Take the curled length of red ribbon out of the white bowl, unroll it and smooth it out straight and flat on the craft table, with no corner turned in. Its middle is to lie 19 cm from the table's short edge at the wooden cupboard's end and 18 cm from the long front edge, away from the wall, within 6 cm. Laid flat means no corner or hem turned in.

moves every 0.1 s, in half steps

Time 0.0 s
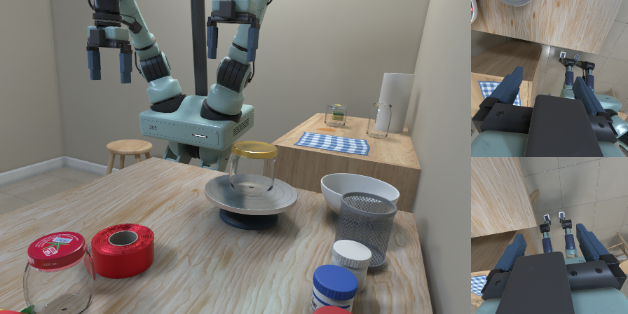C517 R415525471500600500409500541094e397453542 L495506456500600500408500540094e516443528

L500500500500500500494
L513506489
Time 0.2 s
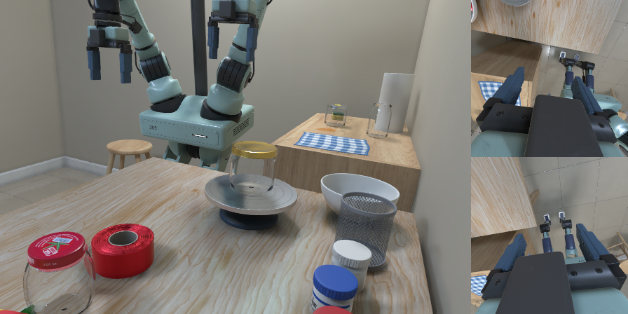C517 R415525471500600500409500541094e397453542 L495506456500600500408500540088e516443528

L534518474497500499490
L561530455495500497500
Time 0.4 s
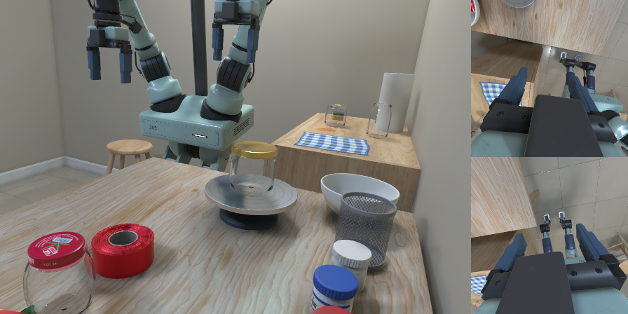C517 R415525471500600500409500541094e397453542 L498508454500600499408500540078e516444527

L583542439492500496491
L594548429492500494500
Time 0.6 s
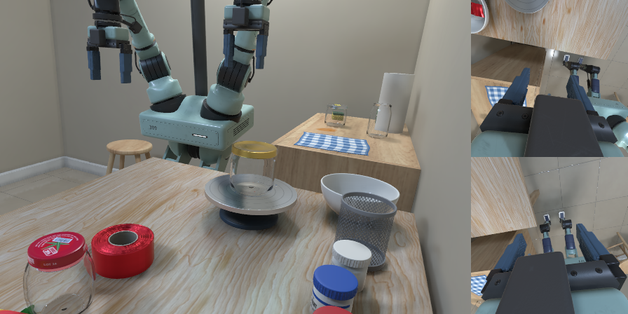C517 R415525471500600500409500541094e397453542 L505511449501600497409502540069e516444525

L601550424492500494490
L601552424491500492500
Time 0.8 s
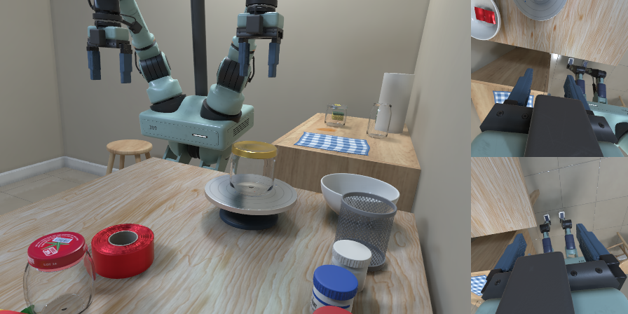C517 R415525471500600500409500541094e397453542 L513516443503600495409505540059e516446521

L603552424491500492490
L601552424492500494500
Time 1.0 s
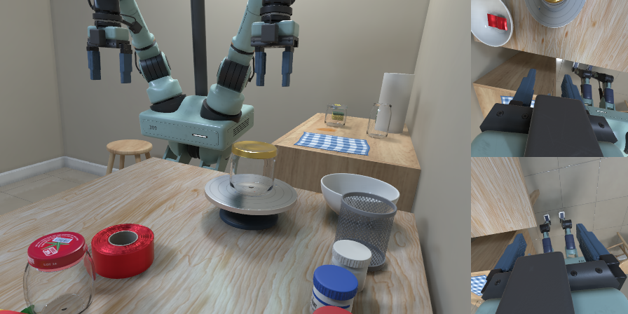C517 R415525471500600500409500541094e397453542 L522520436505600493409507540049e516448516

L603552422490498495491
L603552422490498495500
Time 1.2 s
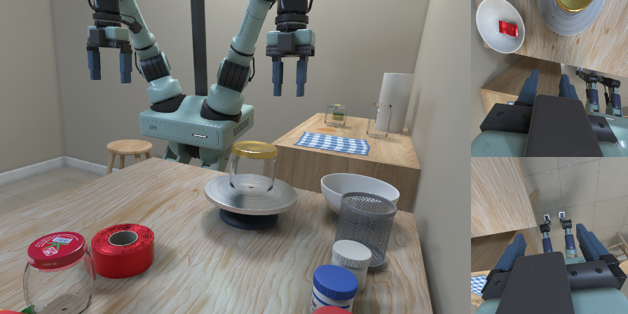C517 R415525471500600500409500541094e397453542 L530524430506599491409509540040e516452510

L603552422489500493489
L601552424491500492500
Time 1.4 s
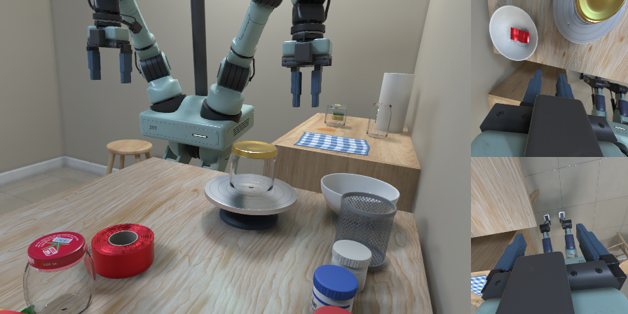C517 R415525471500600500409500541094e397453542 L539529423508599488409512539029e517456504

L600554425491500492495
L593562429492500494500
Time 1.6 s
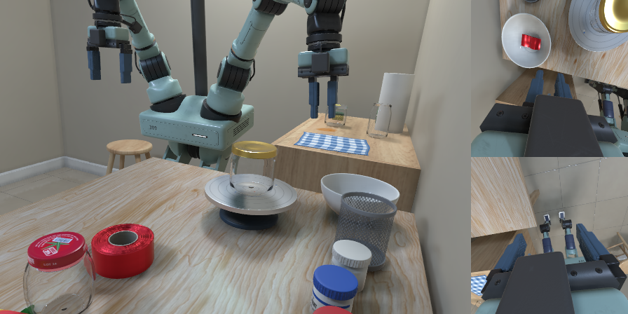C517 R415525471500600500409500541094e397453542 L547533417510598486409515539024e519462498

L582572435492500496500
L564584445
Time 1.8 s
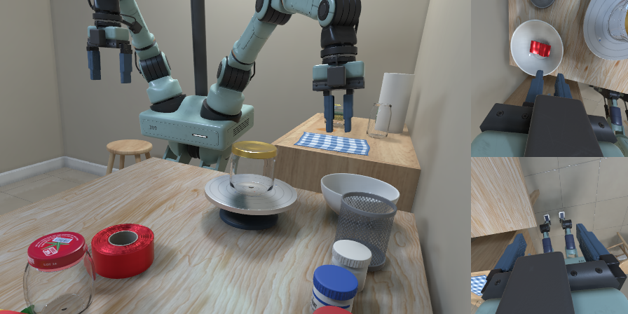C517 R415525471500600500409500541094e397453542 L554539412511598484409516539024e521469492

L545594458
L528592470497500499500
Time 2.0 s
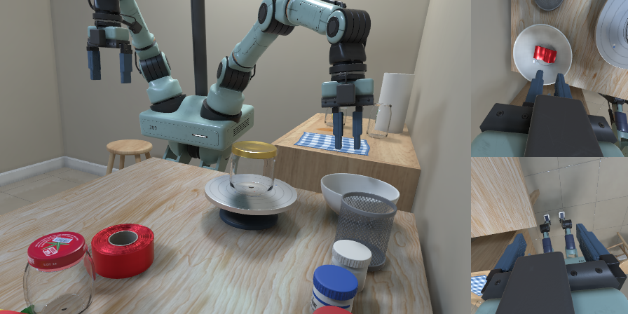C517 R415525471500600500409500541094e397453542 L558547408511598484409517539024e523476488

L515582480
L507558489
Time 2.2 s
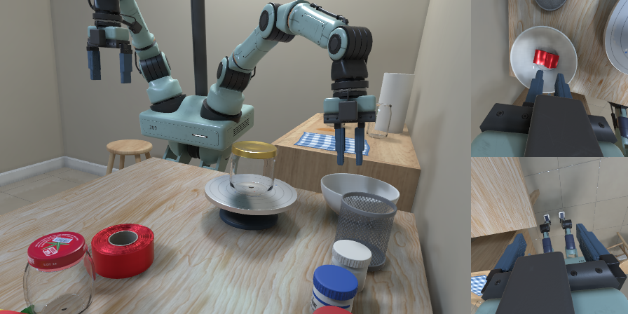C517 R415525471500600500409500541094e397453542 L559554407511598483409517538024e524480485

L503532495
L501512497
